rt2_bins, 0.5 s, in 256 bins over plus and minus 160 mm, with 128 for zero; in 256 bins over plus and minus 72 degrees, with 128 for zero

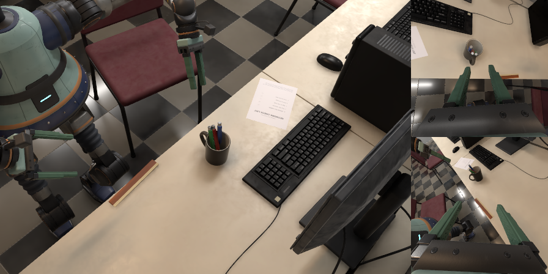R 409 -91 328, 23 74 -63, 76 -54 -36, 80. L 413 354 238, 57 -30 -77, 7 -91 41, 40. Camera 973 -277 1172, -36 44 -82, 73 68 4

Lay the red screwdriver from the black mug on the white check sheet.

0 128 128 128 128 128 128 0 164 128 86 109 156 176 136
